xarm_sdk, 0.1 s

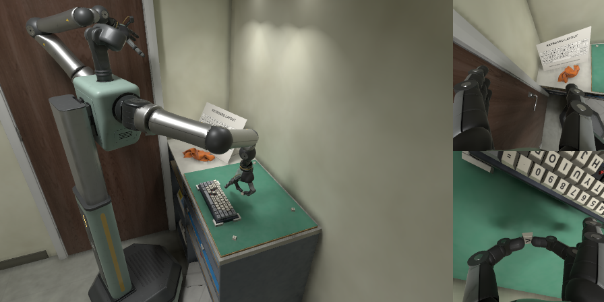R 452 -461 58, -1 4 -100, -14 99 4, 9, tips 0 -15 128, 23 92 138, 0 12 131, -23 91 138. L 328 244 675, 75 16 -64, -17 -89 -41, 126, tips 0 76 145, 23 -74 147, 0 -74 147, -23 -74 147. Base. Camera -322 -1169 871, 59 64 -48, 74 -67 2
right.set_servo_cartesian([451.8, -461.3, 57.7, 177.6, -0.2, -171.9])
right.set_gripper_position(63)
right.move_thumb(0.0, -15.0, 128.5)
right.move_index(23.0, 91.5, 138.0)
right.move_middle(0.0, 12.1, 130.7)
right.move_ring(-23.0, 90.6, 138.1)
left.set_servo_cartesian([327.9, 243.8, 674.6, -147.1, -40.1, -33.4])
left.set_gripper_position(850)
left.move_thumb(0.0, 75.7, 144.9)
left.move_index(23.0, -74.1, 146.5)
left.move_middle(0.0, -74.1, 146.5)
left.move_ring(-23.0, -74.1, 146.5)
base.move(0.0, 0.0, 0.0)

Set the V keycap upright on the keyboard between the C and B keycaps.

right.set_servo_cartesian([420.2, -431.5, 63.9, 177.2, -0.6, -155.4])
right.set_gripper_position(0)
right.move_thumb(0.0, -12.7, 127.2)
right.move_index(23.0, 91.4, 138.1)
right.move_middle(0.0, 9.3, 128.8)
right.move_ring(-23.0, 90.7, 138.0)
left.set_servo_cartesian([327.9, 243.6, 674.6, -147.2, -40.3, -33.4])
base.move(-0.2, -0.1, 0.0)
